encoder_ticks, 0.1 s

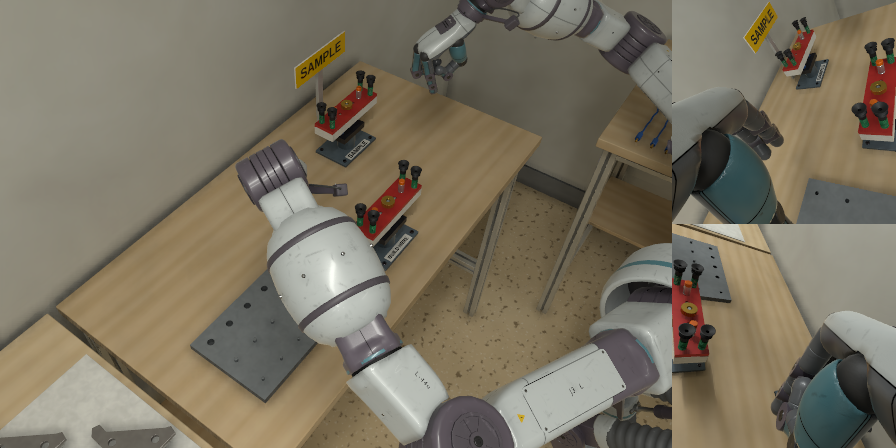R joints 130 31 -64 93 92 -81 5, 763 16 273, 0 -1 -100, 52 86 -1, 0, tips 29 55 100, 26 60 154, 9 55 93. L joints -7 104 65 91 118 -78 -26, 686 512 276, 0 0 -100, -75 66 0, 105, tips 22 6 154, 28 -123 155, 5 -116 155. Torso joints 284. Camera 92 997 1123, 47 -47 -75, -71 -71 0
3532,2401,1315,3111,3099,1127,2108,0,29,55,100,26,60,154,9,55,93,1971,3226,2784,3080,3388,1166,1747,105,22,6,154,28,-123,155,5,-116,155,284

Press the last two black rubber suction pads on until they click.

3532,2400,1315,3111,3099,1127,2108,0,30,55,101,26,60,154,8,54,93,1971,3226,2784,3080,3388,1166,1747,119,22,14,152,30,-130,154,5,-131,154,284
